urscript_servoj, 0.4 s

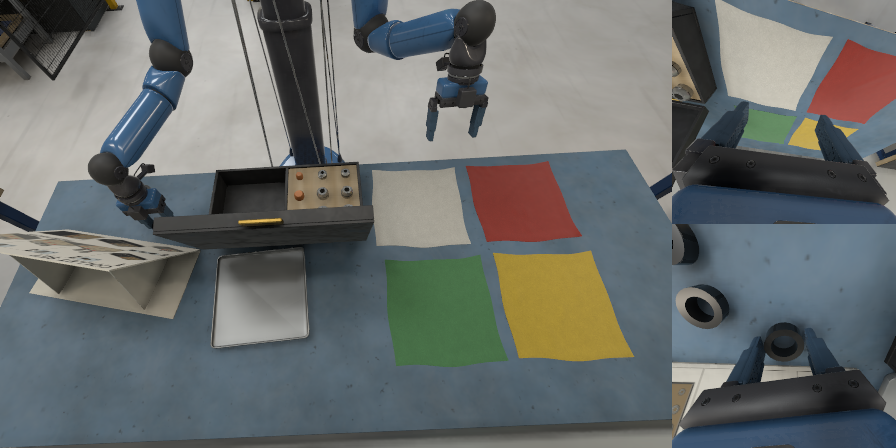R joints 24 16 69 2 -81 -25, 507 -399 25, 9 0 -100, 0 100 0, 57. L joints 33 3 120 11 -106 -28, 445 405 224, 34 0 -94, 0 100 0, 94. Torso joints 837. Base. Camera 958 106 788, -46 0 -89, 8 100 -4
servoj([0.4253, 0.2752, 1.2067, 0.0396, -1.4051, -0.4336]) # right
rq_move(101) # right
servoj([0.5797, 0.0598, 2.0894, 0.1948, -1.8472, -0.4946]) # left
rq_move(0) # left
set_torso([0.837])
set_base([0.000, 0.000, 0.0000])

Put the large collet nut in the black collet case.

servoj([0.4214, 0.2747, 1.2073, 0.0321, -1.4033, -0.4293]) # right
rq_move(141) # right
set_base([0.000, 0.000, -0.0001])
